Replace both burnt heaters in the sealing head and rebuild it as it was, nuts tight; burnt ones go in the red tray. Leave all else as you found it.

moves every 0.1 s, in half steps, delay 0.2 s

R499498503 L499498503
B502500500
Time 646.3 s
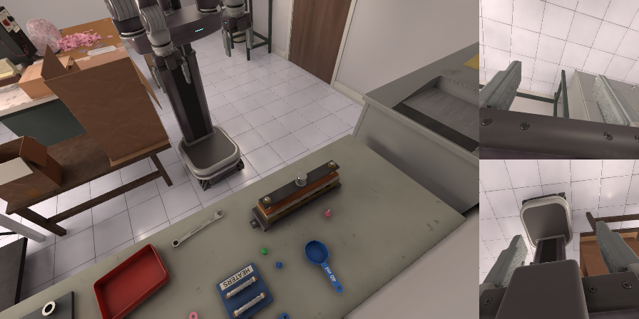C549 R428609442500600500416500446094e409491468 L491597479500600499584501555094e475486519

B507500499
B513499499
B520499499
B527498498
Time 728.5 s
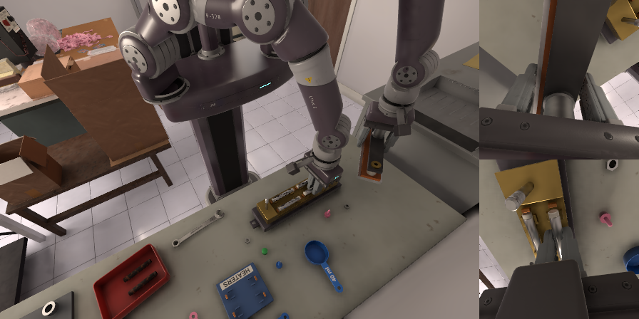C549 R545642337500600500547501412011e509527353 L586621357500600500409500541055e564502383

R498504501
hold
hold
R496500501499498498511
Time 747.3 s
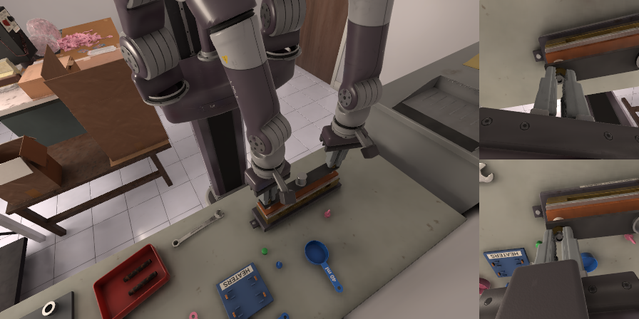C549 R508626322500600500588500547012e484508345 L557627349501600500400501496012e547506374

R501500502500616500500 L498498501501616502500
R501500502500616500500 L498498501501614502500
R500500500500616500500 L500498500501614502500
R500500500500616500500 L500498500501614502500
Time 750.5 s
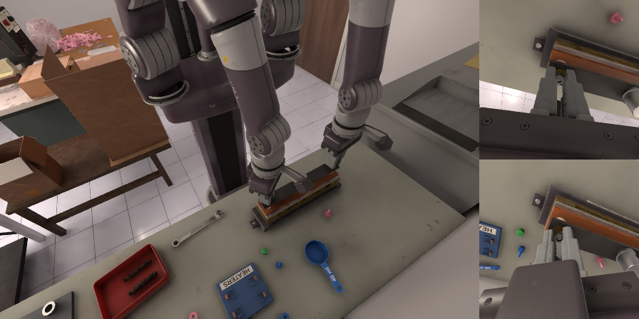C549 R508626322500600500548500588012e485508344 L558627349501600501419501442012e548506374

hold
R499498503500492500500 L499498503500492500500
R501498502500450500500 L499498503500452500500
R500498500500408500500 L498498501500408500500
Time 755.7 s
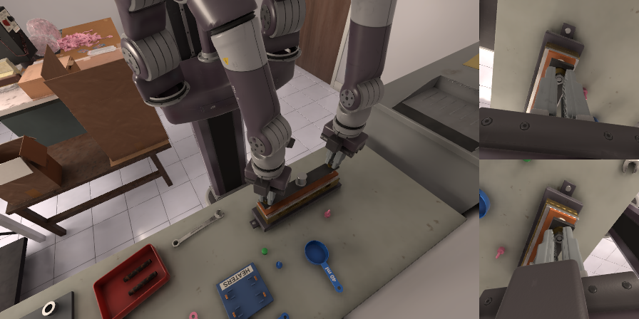C549 R508627322500600500417499555012e485509344 L558627349499600501551501414012e548506373

R498500501500614500500 L498500501500614500500
R498500501500612500500 L498500501501614502500
R498500501498614501500 L498500501501614502500
R498500501498604501500 L498500501501604502500
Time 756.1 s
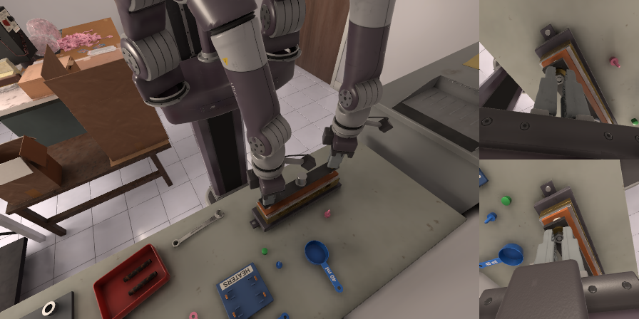C549 R508627322500600500489500599012e485509344 L558627349500600501467501406012e548506373

R498498501500564500500 L498500501500564500500
R498498501500522500500 L498500501498522501500
hold
hold
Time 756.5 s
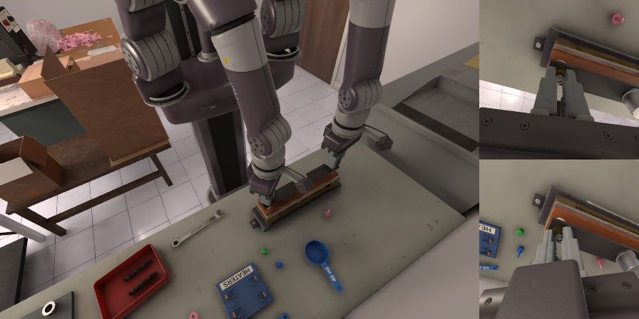C549 R508627322500600500548500588012e485509344 L558627349500600501419501442012e548506373

R498498501500500500512 L498498501500498500512
hold
hold
hold
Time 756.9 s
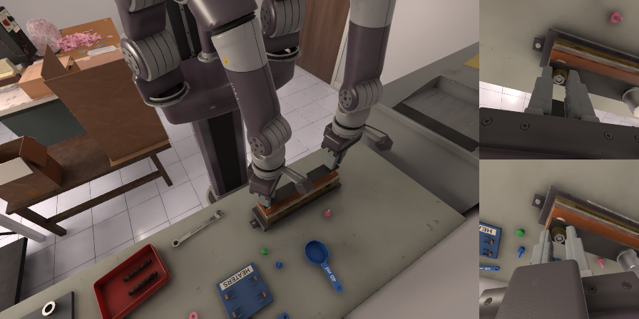C549 R508627322500600500548500588024e485509344 L558627349500600501419500442024e548506373

R499500503500492500500 L499500503500492500500
R499500503500450500500 L499500503499452498500
R499498503499408498500 L499498503499410498500
R498498501499390498500 L498498501500390500500
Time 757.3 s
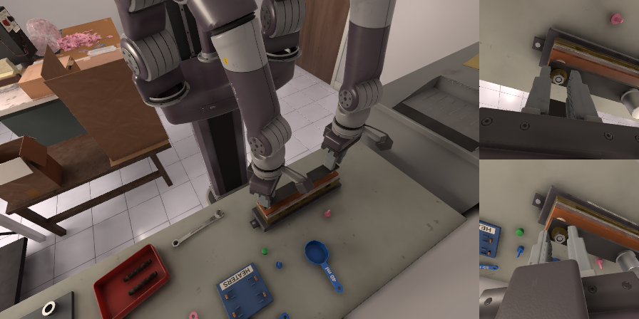C549 R508627322500600500542500591024e485509344 L557628349500600501423500436024e548506373

R498498501500386500500 L498498501500386500500
R500498500500386500500 L498498501499388498500
R501498502500386500500 L498498501499386498500
R499500503500388500500 L498498501500388500500
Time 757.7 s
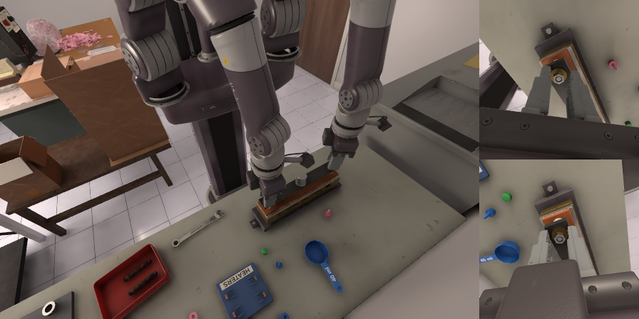C549 R508627322500600500460500592024e485508344 L557628349500600500496500400024e548506373

R498500501500386500500 L499498503500386500500
R498498501500388500500 L499498503500386500500
R499498503500386500500 L500498500500386500500
R499498503500386500500 L500498500502386499500
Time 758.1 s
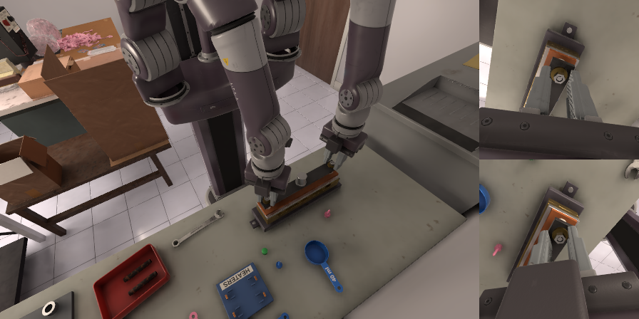C549 R508627322500600500404500529024e485508344 L557627349499600500574501432024e548506374

R498498501500388500500 L498498501502388499500
R498498501500388500500 L498498501499388498500
R499500503500386500500 L499500503499386498500
R499500503501386502500 L499500503500386500500
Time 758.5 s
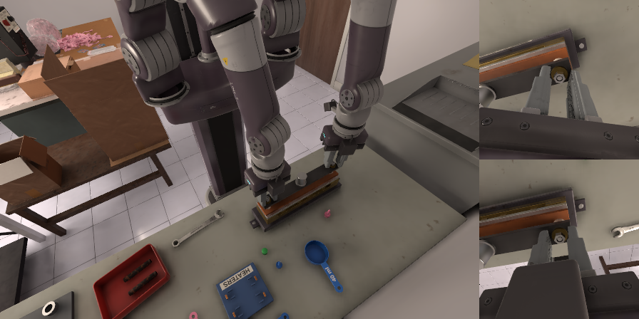C549 R508627322500600500417500445024e485508344 L557627348499600500599501513024e548506373

R498498501501388502500 L499498503500388500500
R498498501500386500500 L498498501499386498500
R498498501499386498500 L498498501499386498500
R499498503500386500500 L499498503500386500500
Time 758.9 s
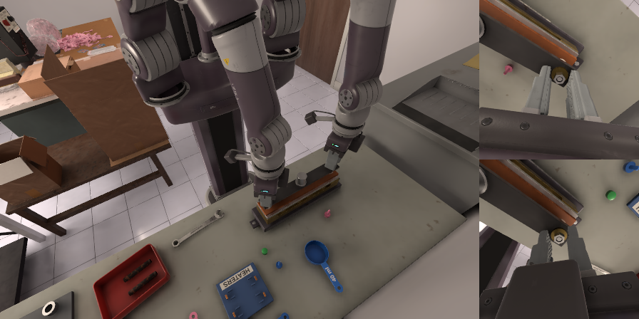C549 R508627322500600500488500401024e485508344 L558627349500600499554501584024e548506374

R499498503500386500500 L499498503500386500500
R500498500500386500500 L499498503499386498500
R500498500500386500500 L498498501499386498500
R499498503500386500500 L498498501499386498500
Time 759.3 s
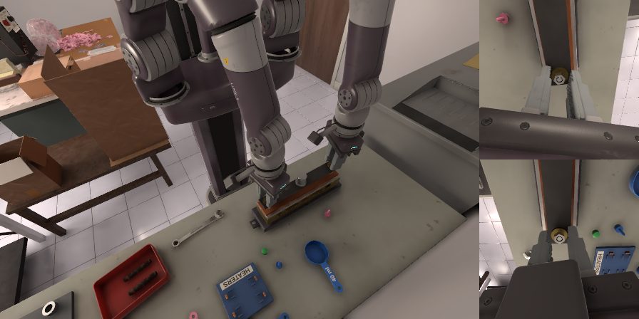C549 R508627322500600500569500427024e485508344 L557627349500600500470500595024e548506374

R499498503500394500500 L500498500500394500500
R498498501499436498500 L501498502500436500500
R498500501499480498476 L499500503500480500476
R499500503500498500500
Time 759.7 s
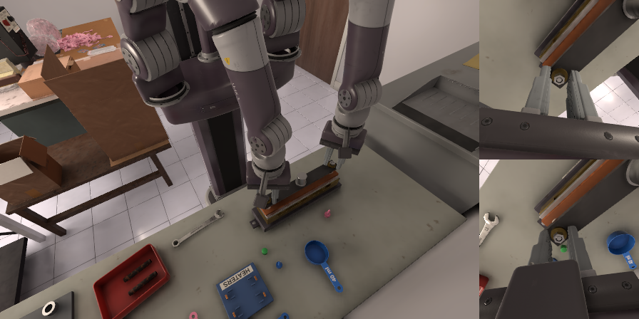C549 R508627322500600500600500499024e485508344 L558627348500600500411500545024e548506374

R499498503
hold
R499498503500508500500 L498498501499508498500
R499498503500548500500 L498498501500548500500
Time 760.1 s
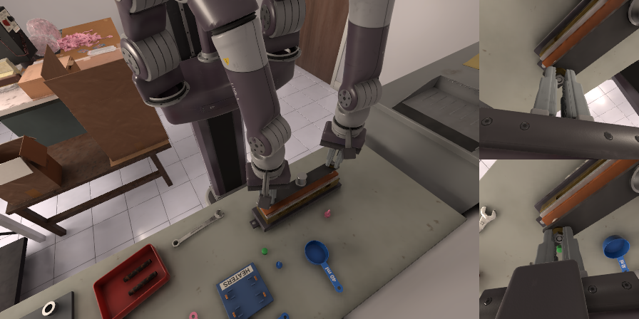C549 R508627322500600500600500502012e485508344 L557627349500600500409500542012e548506374

R499498503500592500500 L498498501498592501500
R499498503500610500500 L498498501498610501500
R501498502500614500500 L498498501501614502500
R501498502500616500500 L498498501501614502500
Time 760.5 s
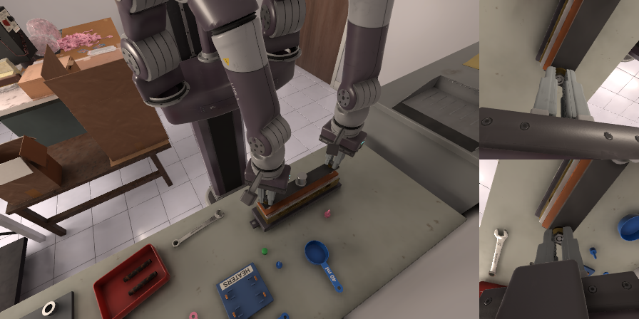C549 R508627322500600500590500457012e485508344 L557627349501600499438501579012e548506374

R501498502500614500500 L500498500500612500500
R501498502500614500500 L500500500500612500500
R501498502500614500500 L500500500501612502500
R500498500499616498500 L497500499501614502500
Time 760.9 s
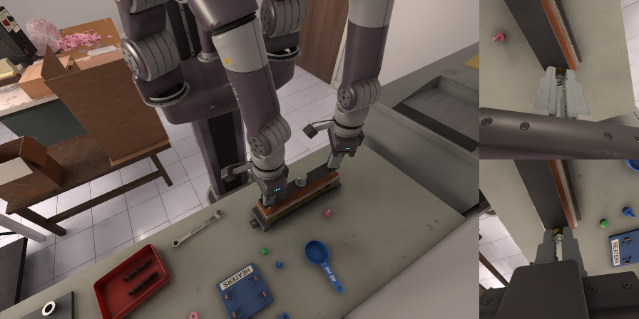C549 R508627322500600500525500403012e485508344 L557628349501600499520500598012e548506374

R500498500499614498500 L497500499500612500500
R500498500500612500500 L497500499498612501500
R500498500500612500500 L497500499499612503500
R500498500499614498500 L497500499501614502500
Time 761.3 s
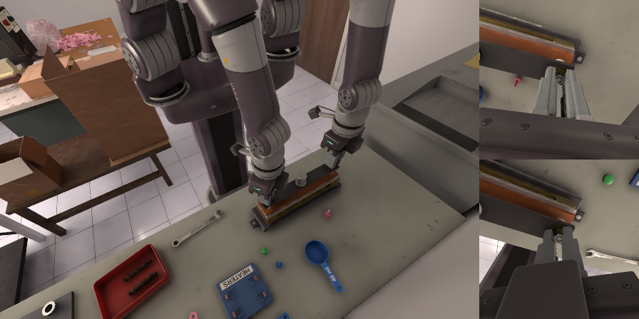C549 R508627322500600500451500413012e485508344 L557628349500600500582500557012e548506373

R500498500499616498500 L497500499500616500500
R500498500500614500500 L497500499498614501500
R500498500500614500500 L497500499498612501500
R500498500498614501500 L497500499500614500500
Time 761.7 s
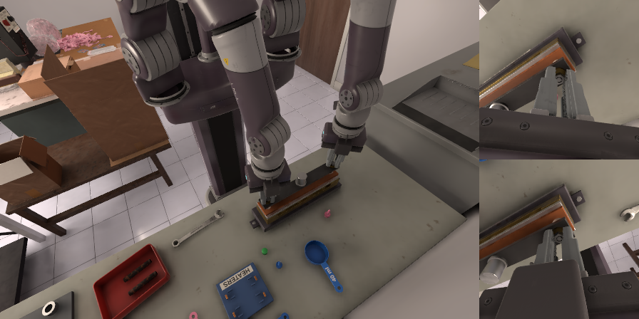C549 R508627322500600500400500493012e485508343 L558628349499600500593501463012e548506373

R499498498498612501500 L497500499501614502500
R497498499499612498500 L498500501499612503500
R498498501499614498500 L498500501498614501500
R498498501498614501500 L498500501500614500500
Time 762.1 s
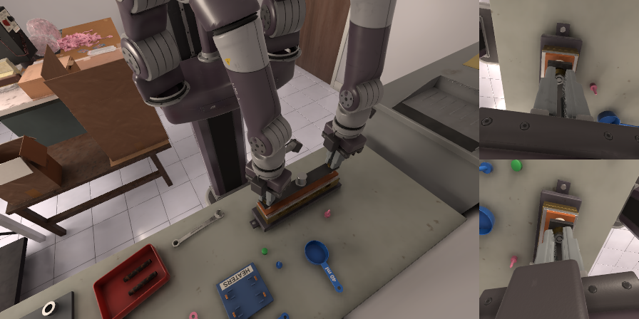C549 R508627322500600500430499572012e486508343 L558628349499600501531501405012e548506373

R498498501498614501500 L498500501500614500500
R498498501500612500500 L498500501500612500500
R498498501500606500500 L498500501501604502500
R498498501500564500500 L498498501501564502500
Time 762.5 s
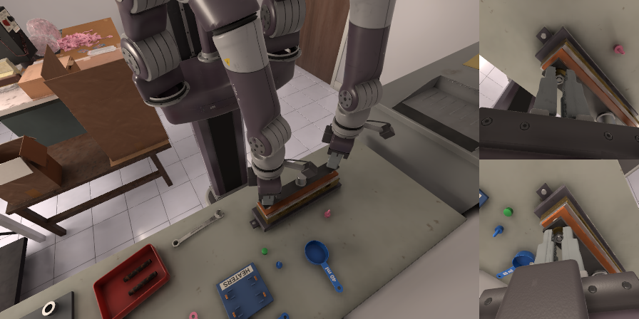C549 R508627322500600500510500599012e486508343 L558628349500600501447501415012e548506373

R498498501500522500500 L498498501498522501500
hold
L498498501500500500500
hold
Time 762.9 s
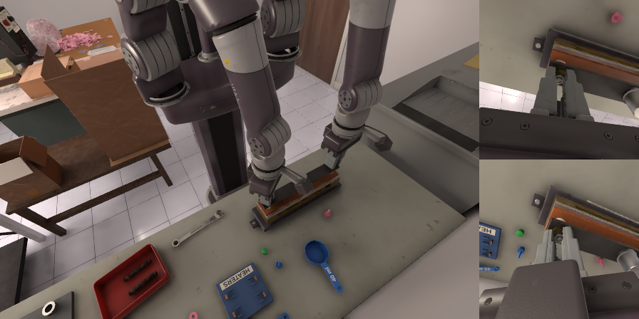C549 R508627322500600500549500587012e485508343 L558628349500600501418501442012e548506373

hold
R498498501498500501512 L498498501500500500512
hold
hold
hold
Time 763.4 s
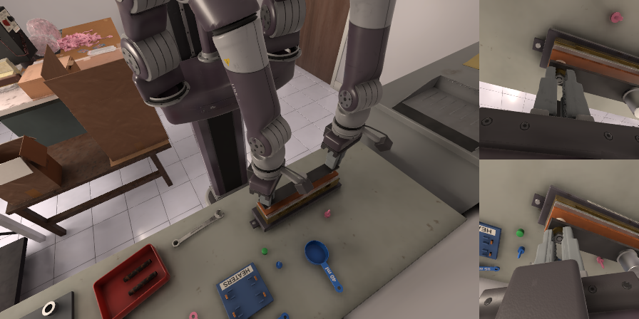C549 R508627322500600500549500587020e486508343 L558628349500600501418501442020e548506373

R499500503500490500500 L499500503500492500500
R499498503500450500500 L499500503499452498500
R499498503500410500500 L499498503499408498500
R498498501502392499500 L498498501500390500500
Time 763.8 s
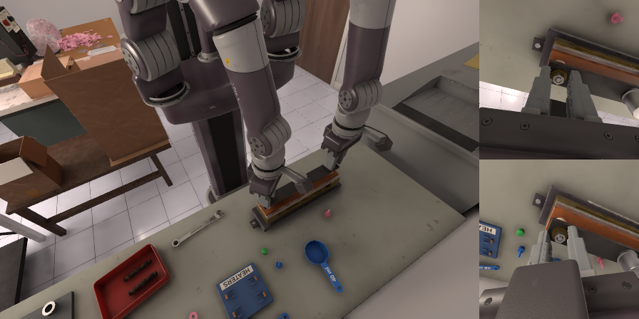C549 R508627322500600500546500589024e486508344 L557628349500600501420501440024e548506373

R498498501502388499500 L498498501500388500500
R498498501500388500500 L499498503499388498500
R499500503500388500500 L499498503499388498500
R499500503500386500500 L498498501500388500500
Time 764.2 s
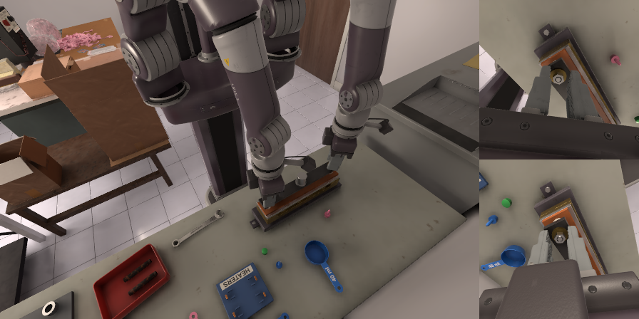C549 R508627322500600500470500596024e486508343 L557628349499600501485501401024e548506373

R500498500500386500500 L498498501500388500500
R500498500500386500500 L498498501500386500500
R499498503500386500500 L498498501500386500500
R497498503500386500500 L498498501501386497500
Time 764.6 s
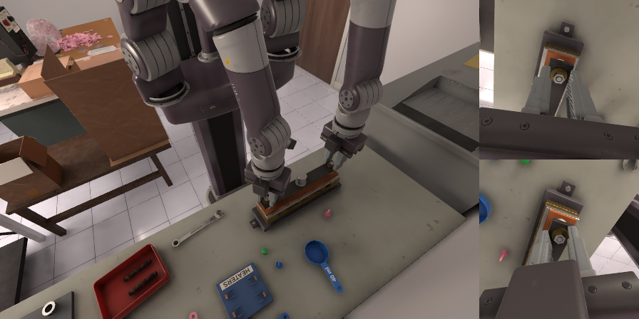C549 R508627322500600500408500539024e486508343 L557628349499600500565501424024e548506374

R498498501500386500500 L499498503501386497500
R498498501500386500500 L498498501500386500500
R499498503500386500500 L500498500498386501500
R499500503500388500500 L501500502499388498500
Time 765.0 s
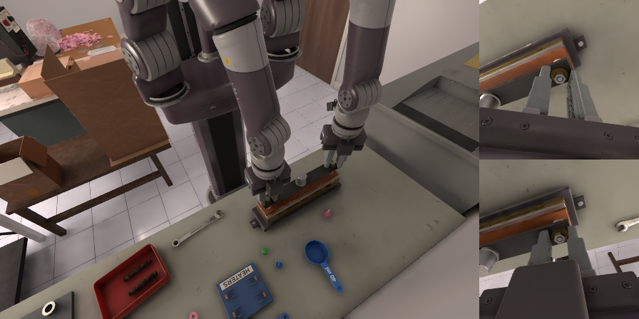C549 R508627322500600500411500455024e486508343 L557628349500600500600500502024e548506373

R498500501500388500500 L499500503499388498500
R498498501500388500500 L498498501500386500500
R498498501500386500500 L498498501500386500500
R499498503500386500500 L499498503500388500500
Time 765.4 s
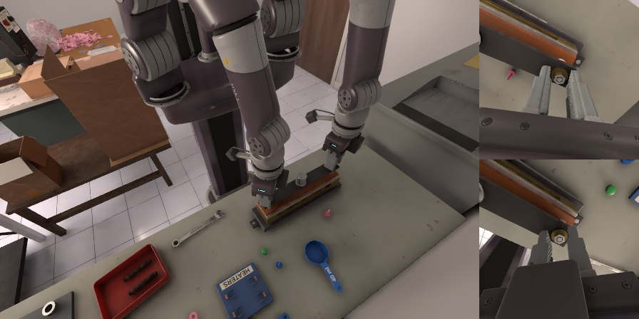C549 R508627322500600500477500403024e486508343 L557628349500600499563501578024e548506373

R499498503500386500500 L499498503499386498500
R499498503500386500500 L499498503499384498500
R498498501500386500500 L498498501500386500500
R498498501500386500500 L498498501500386500500
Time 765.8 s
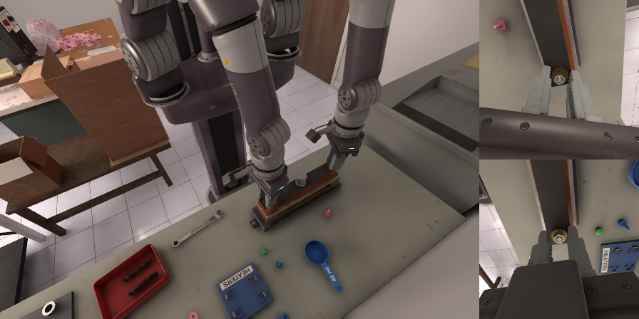C549 R508627322500600500551500414024e486508343 L557628349500600500492500600024e548506373

R500500500500396500500 L499498503499396498500
R501500502500434500500 L499498503499434498500
R499498503500478500476 L499500503500478500476
L498500501500498500500
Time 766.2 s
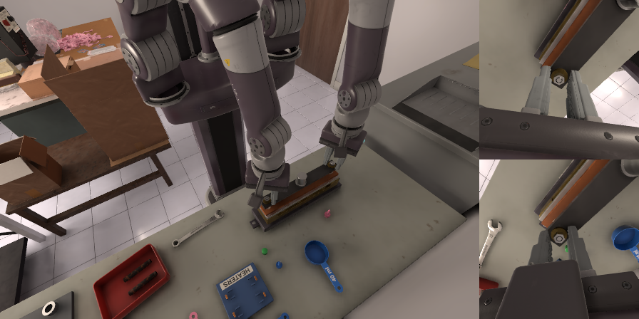C549 R508627322500600501600500492024e486508343 L557628349501600500414501551024e548506374

R498498501499500498500 L498498501
hold
R498498501500508500500 L498498501500508500500
R498498501498550501500 L498498501500548500500
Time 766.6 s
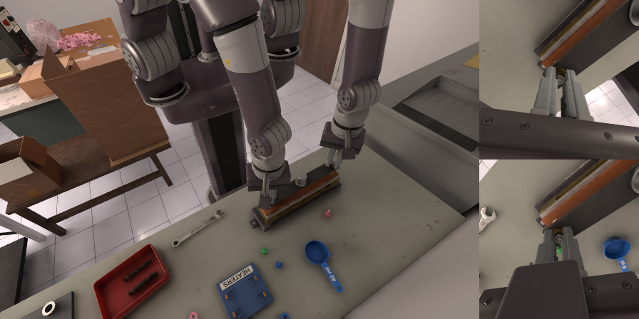C549 R508627322500600500600500503012e486508343 L557628349501600500409501541012e548506374

R498498501498592501500 L498498501500592500500
R499498503500610500500 L498498501500612500500
R501498502500612500500 L498498501501612502500
R501498502500614500500 L500498500501612502500
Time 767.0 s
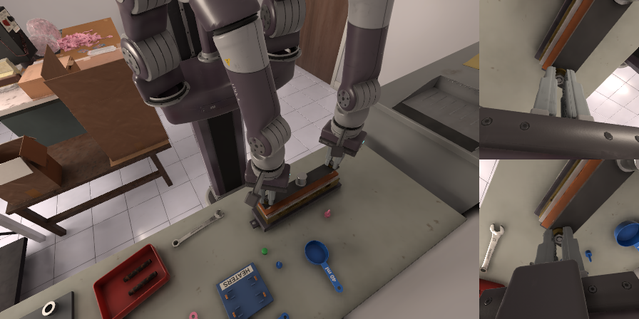C549 R508627322500600500594500466012e486508343 L557628349501600500430501571012e547506373

R500498500500614500500 L500498500501614502500
R500498500500612500500 L500498500501612502500
R500498500500614500500 L500498500498614501500
R500498500499614498500 L497498499498614501500
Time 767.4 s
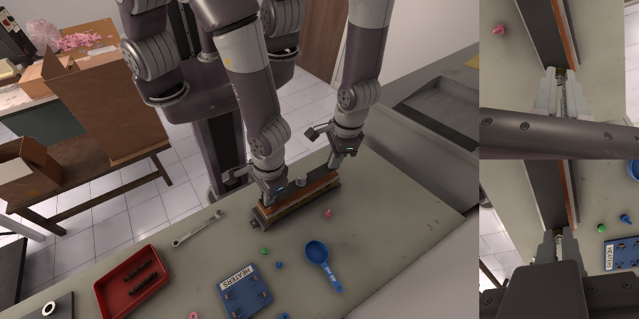C549 R508627322500600500535500406012e486508343 L557628349500600500509500600012e548506373

R500498500499616498500 L497498499500614500500
R500498500500614500500 L497498499500614500500
R500498500500612500500 L497498499500614500500
R500498500499614498500 L497498499501614502500
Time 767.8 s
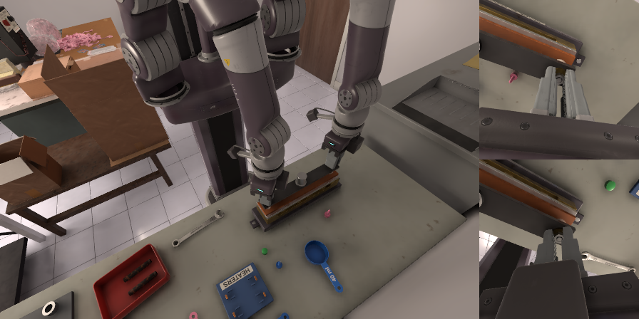C549 R508627322500600500450500413012e486508343 L557628349500600499582501557012e548506373

R500498500499614498500 L497498499501614502500
R500498500500614500500 L497498499498614501500
R500498500500614500500 L497498499498614501500
R500498500497614499500 L497498499500612500500
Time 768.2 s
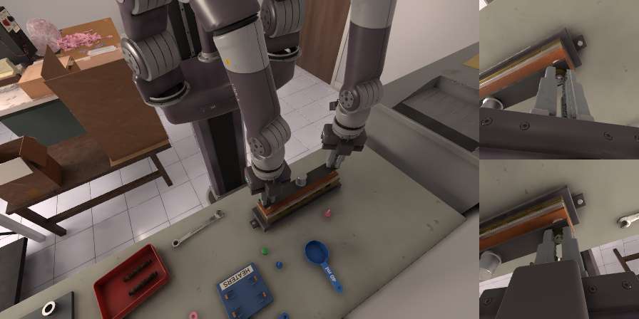C549 R508627322500600500402500482012e486508343 L558628349499600500596501473012e548506373

R500498500497614499500 L497498499500614500500
R500498500500612500500 L497498499499614503500
R498498501500612500500 L498498501499612503500
R498498501499614498500 L498498501500612500500
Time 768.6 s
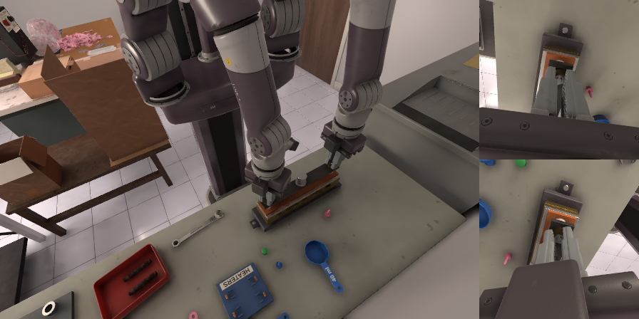C549 R508627322500600500423500564012e486508343 L558628349500600501541501409012e548506373

R498498501497614499500 L498498501500614500500
R498498501498612501500 L498498501501614502500
R498498501500604500500 L498498501499606503500
R498498501500564500500 L498498501498564501500
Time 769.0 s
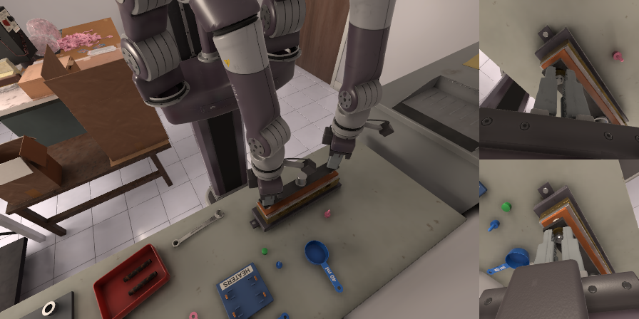C549 R508627322500600500500500600012e486508343 L558628349500600501457501410012e548506373

R498498501500522500500
L498498501500502500500
L498498501500500500500
hold
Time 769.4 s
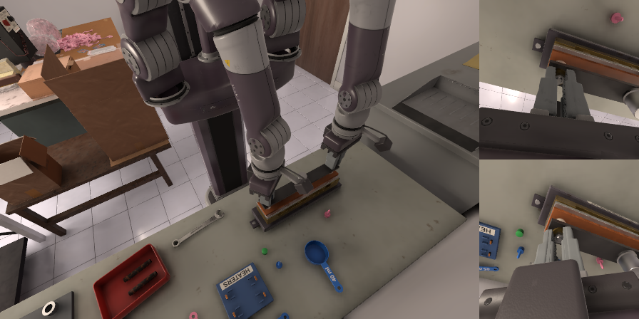C549 R508627322500600500548500588012e486508343 L558628349500600501419501442012e548506373

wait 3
L496498499
hold
hold
L498498501
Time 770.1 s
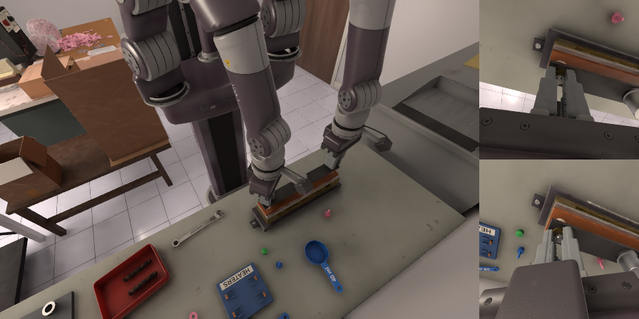C549 R508627322500600500548500588012e486508343 L558628349500600501419501442012e548506373

hold
hold
hold
R498498501498500501512 L498498501500500500512
hold
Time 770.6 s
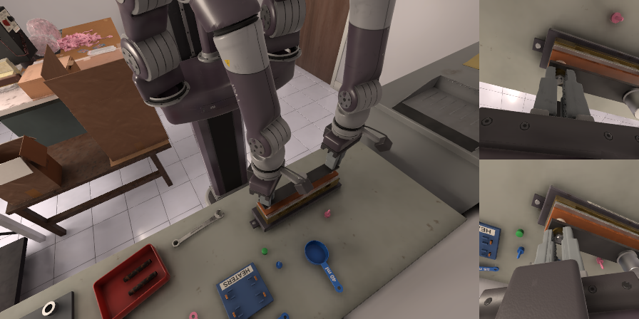C549 R508627322500600500548500588012e486508343 L558628349500600501419501442012e548506373

hold
hold
R499498503500484500500 L499498503500482500500
R499498503500440500500 L497498503500440500500
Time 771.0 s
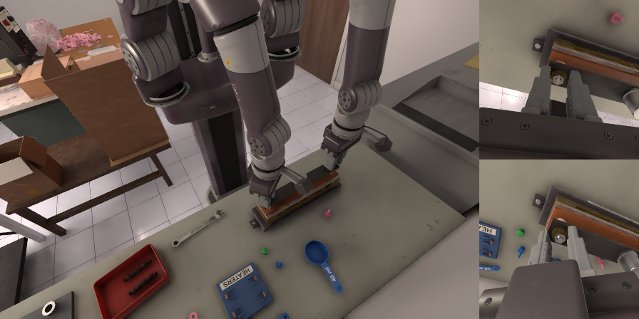C549 R508627322500600500548500588024e486508343 L557628348500600501419501442024e548506373

R498498501500404500500 L496500501499406498500
R498500501502392499500 L498500501499392498500
R499500503502392499500 L498498501500392500500
R501498502500392500500 L498498501500392500500
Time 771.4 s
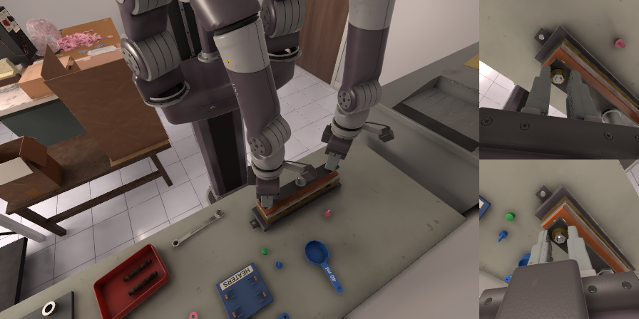C549 R508627322500600500498500600024e486508343 L557628349500600501458501409024e548506373

R500498500500390500500 L499498503499390498500
R498498501500392500500 L499498503499392498500
R499498503500392500500 L498498501500392500500
R499498503500390500500 L498498501500390500500
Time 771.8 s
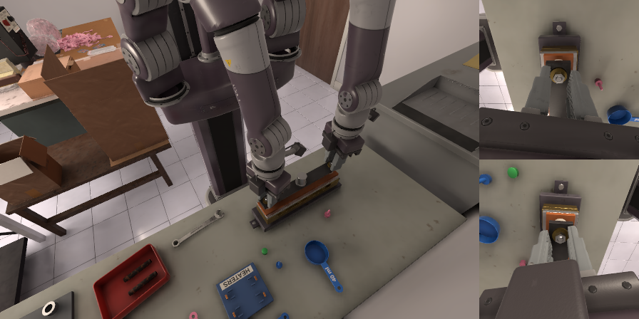C549 R508627322500600500425500566024e486508343 L557628349500600500539500408024e548506373

R498500501500392500500 L498498501500392500500
R498500501500390500500 L498498501500390500500
R499498503500392500500 L501498502500392500500
R499498503500392500500 L501498502501392497500
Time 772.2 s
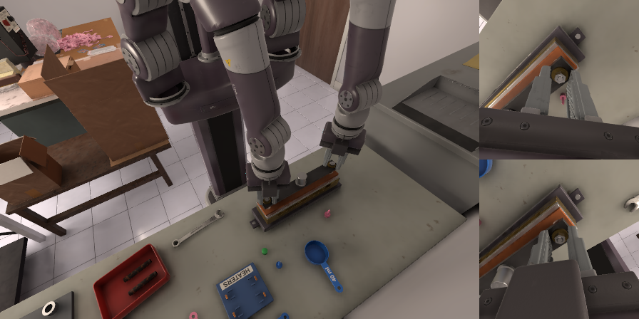C549 R508627322500600500401500488024e486508343 L557628348499600500595501468024e548506373

R498498501500392500500 L498498501501392497500
R498498501501392502500 L498498501500392500500
R499498503501392502500 L498498501498392501500
R499498503500392500500 L498498501499392498500
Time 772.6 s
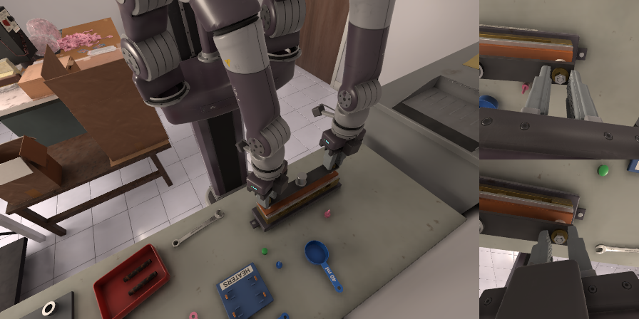C549 R508627322500600500443500418024e486508343 L557628348500600500587500549024e548506373

R499498503500392500500 L499498503499392498500
R498500501500392500500 L499498503500392500500
R498500501500410500500 L499500503500408500500
R498498501500450500500 L500500500500450500500
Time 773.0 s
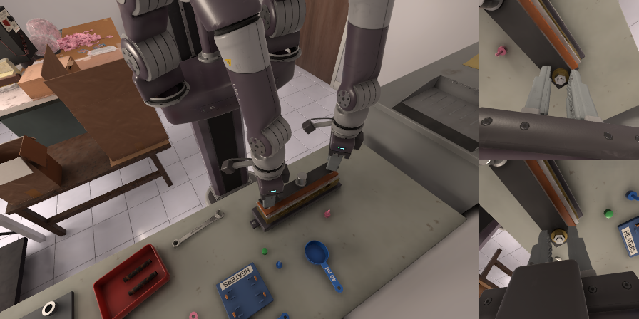C549 R508627322500600500522500402024e486508343 L557628348500600499523501597024e548506373

R499498503500484500476 L500498500500486500476
hold
hold
hold
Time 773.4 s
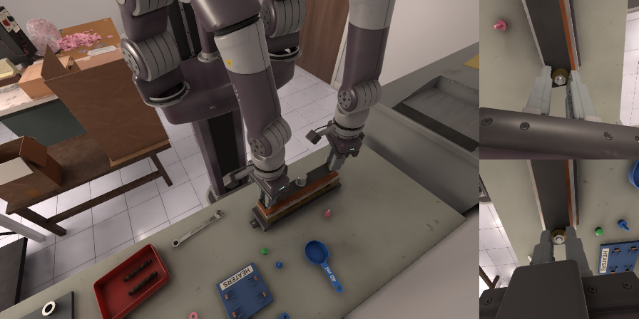C549 R508627322500600500552500415012e487508343 L557628349500600500490500600012e548506373

R498498501500518500500 L497498499497518499500
R498498501500558500500 L497498499498558501500
R498498501500592500500 L497498499500592500500
R498498501500604500500 L497498499500604500500
